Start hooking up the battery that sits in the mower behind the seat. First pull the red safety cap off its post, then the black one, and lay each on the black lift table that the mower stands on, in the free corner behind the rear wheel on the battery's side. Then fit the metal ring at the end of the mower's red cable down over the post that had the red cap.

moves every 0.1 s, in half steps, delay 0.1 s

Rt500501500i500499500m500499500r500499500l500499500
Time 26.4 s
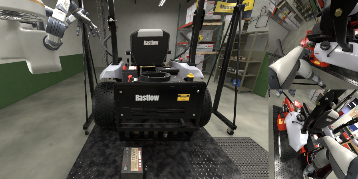C519 R413478489501600501572499570096t515488623i521606624m504606625r487607622l472604602e400477423 L401476578501600500429500430096t515512623i521394624m504394625r487393622l472396602e323448586

R510508502500502500500t500504501i500498501r500495500l500497502
R525518506500504500500t500521504i500488503m500492500r500492500l500495503
R543532511500508500500t500508501i500487501m500489500r500490500l500493504
R561544511500514500500t500504500i500489500m500488500r500489500l501492504
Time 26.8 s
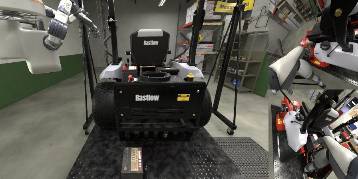C519 R418482491501600501574499567079t515502626i521594627m504599625r488598622l472599605e403480425 L401476578501600500429500430096t515512623i521394624m504394625r487393622l472396602e323448586

R573552514500520500500t500504498i500494498m500488500r500488500l501490504
R579556518499522498500t500508499i500491499m500488500r500488500l500489503
R582560519499526498500t500509500i500496500m500494500r500495500l500491501e529550533
R581560517499528498500t500504500i500495500m500495500r500496500e506526508 Le502504499
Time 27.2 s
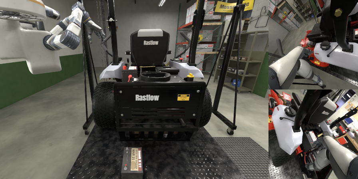C519 R435494494500600501584500554062t515508624i521584625m504585625r488584622l473585610e412493433 L401476578501600500429500430096t515512623i521394624m504394625r487393622l472396602e323449586

R580558515499530498500t500504500m500497500
R580558515499530498500e486466484
R580558515502530499500t500505500i500497500m500498500e475420481
R580558515502528499500t501512499i500493500m500496499e472384493
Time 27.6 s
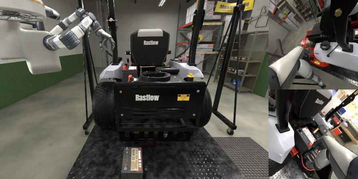C519 R452507498499600500594501534054t515512624i521581625m504582625r488582622l473584609e409485430 L401476578501600500429500430096t515512623i521394624m504394625r487393622l472396602e323449587

R580556515502526499500t500501500i500500501m500499500e491394522
R581558517501522497500t500497500i500502500m500501500
R579554518501518497500
R575550518501512497500t500497500
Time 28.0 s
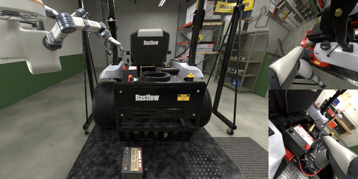C519 R469519501499600500598501519052t515514624i521580625m504581625r488582622l473584609e410469437 L401476578501600500429500430096t515512623i521394624m504394625r487393622l472396602e323449587

R560540514i500501500
R542528509501502497500
R525514506
R511504504
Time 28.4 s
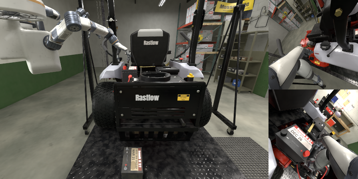C519 R479526503500600500599500516054t515512624i521581625m504581625r488582622l473584609e414466444 L401476578501600500429500430096t515512623i521394624m504394625r487393622l472396602e323449587

hold
hold
hold
hold
R499516503t500503500i500498500m500499500r500497500l500498500
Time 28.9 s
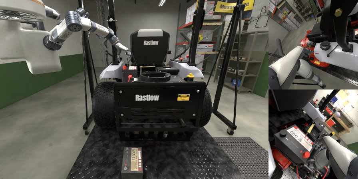C519 R479526503500600500599500516054t515512624i521581625m504581625r488582622l473584609e414466445 L401476578501600500429500430096t515512623i521394624m504394625r487393622l472396602e323449587

R500532504t500510499i500495500m500497500r500495500l500495500
R501544502t500506500i500497500m500499500
R501546502t501517497i500491499m500494499r500496500l500496500
R499538503t500502500i500498500m500499500
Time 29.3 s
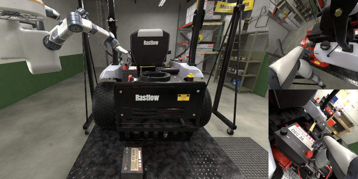C519 R479534504500600500599500516039t515523624i521576625m504578625r488577622l472579609e416468446 L401476578501600500429500430096t515512623i521394624m504394625r487393622l472396602e323449587

R498524501t500510498i500493499m500496499
R500512500t499492502i500502501m500499501
R500506500501500502500
hold
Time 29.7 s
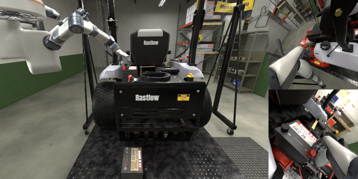C519 R479538504500600500599500516038t515522624i521574626m504576625r488576622l472578609e417469447 L401476578501600500429500430096t515512623i521394624m504394625r487393622l472396602e323449587

Rt500506500i500493500m500494500r500494500l500493500
Rt500513500i500486500m500487500r500488500l500487500
Rm500487500r500488500l500488500
Rt500505499i500495499m500494499r500494500l500495500
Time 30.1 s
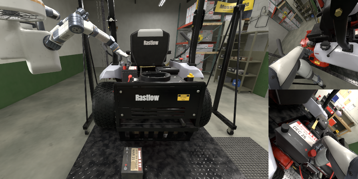C519 R479538504500600500599500516021t515530625i521565626m504566626r488565622l472566609e417469447 L401476578501600500429500430096t515512623i521394624m504394625r487393622l472396602e323449587

Rt501504498i500495498m500498498r500493500l500494500
R497500499t502515495i499490497m500496498l500496500
Rt503524491i499486495m500493497
Rt503531486i499480493m501490496
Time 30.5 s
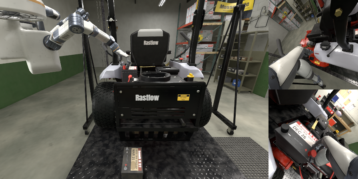C519 R479538504500600500599500516018t515532624i521565626m504566626r488558622l472561609e417469447 L401476578501600500429500430096t515512623i521394624m504394625r487393622l472396602e323449587

R499498498t503529488
R499492498m501489496
R500482500t503527489
R500472500t503525490i498481494
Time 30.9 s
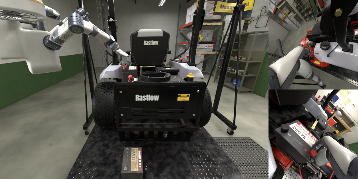C519 R479536504499600500599500516017t515533624i522564626m504566626r488558622l472561609e416469446 L401476578501600500429500430096t515512623i521394624m504394625r487393622l472396602e323449587

R500466500t502523491i498483494m500490496
R501468502t502521492i499484495m500491497
R502474499t502517494i500486495m500492497
R500484500t501512497i500489497m500494498
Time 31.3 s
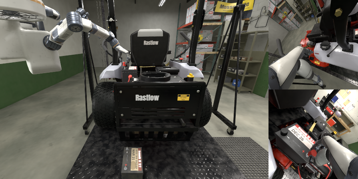C519 R479529504499600500599500516018t515532624i521564626m504566626r488558622l472561609e415467446 L401476578501600500429500430096t515512623i521394624m504394625r487393622l472396602e323449587

R500494500t501511497
Ri499490497
Ri499492497m501495498
R499500498
